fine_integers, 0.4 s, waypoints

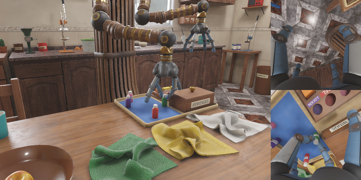R 637 -331 68, 0 0 -100, 99 -10 0, 14, tips 0 -17 178, 129 0 170, 0 17 178, -129 0 170. L 539 222 259, 0 0 -100, 0 -100 0, 195, tips 0 110 179, 110 0 179, 0 -110 179, -110 0 179. Base. Camera 1151 -1104 389, -65 70 -30, 73 68 0
63664,-33143,6780,23331,21034,57,1428,0,-1711,17819,12929,1,16960,-20,1676,17773,-12916,3,16968,53922,22156,25906,-31391,1,29,19540,0,10969,17886,10982,-1,17879,-1,-10981,17880,-10984,-1,17878,0,0,0

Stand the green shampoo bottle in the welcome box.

63705,-33146,7376,23287,21016,-47,50,0,-1093,17506,11699,2,17581,-11,785,17321,-11685,3,17589,53919,22152,25906,-31391,1,25,19540,0,10969,17886,10982,-1,17879,-1,-10981,17880,-10984,-1,17878,0,0,0
